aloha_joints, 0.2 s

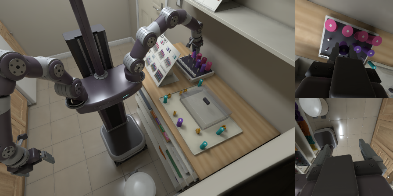R joints 43 14 19 106 0 40 -43, 322 -432 143, 0 0 -100, 0 -100 0, 94. L joints 92 34 18 69 0 41 -1, 38 741 156, -1 30 -95, 100 3 0, 31. Torso joints 719. Base. Camera 705 -101 840, -53 31 -79, 51 86 0
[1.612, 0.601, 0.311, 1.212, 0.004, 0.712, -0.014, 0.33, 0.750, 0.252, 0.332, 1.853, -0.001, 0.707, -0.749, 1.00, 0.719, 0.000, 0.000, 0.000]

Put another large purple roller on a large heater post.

[1.612, 0.613, 0.319, 1.211, 0.004, 0.694, -0.014, 0.00, 0.750, 0.251, 0.332, 1.853, -0.001, 0.707, -0.749, 1.00, 0.719, 0.000, 0.000, 0.000]
